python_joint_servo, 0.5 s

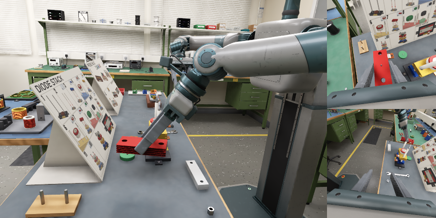R joints 89 62 -96 130 -74 38 -27, 476 -102 187, 6 76 -64, 100 -9 0, 68. L joints 92 58 -101 101 -109 48 31, 736 336 122, 55 -20 -81, -34 -94 0, 54. Torso joints 678. Camera 819 830 365, -25 -93 -29, -97 24 5
right.servo_j([1.550, 1.074, -1.668, 2.271, -1.300, 0.665, -0.469])
right.gripper.move(0.068)
left.servo_j([1.598, 1.015, -1.767, 1.755, -1.899, 0.833, 0.536])
left.gripper.move(0.054)
torso.move(0.678)

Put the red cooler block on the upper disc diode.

right.servo_j([1.549, 1.074, -1.668, 2.270, -1.300, 0.664, -0.470])
left.servo_j([1.683, 0.987, -1.627, 1.644, -1.313, 1.002, -0.341])
left.gripper.move(0.043)
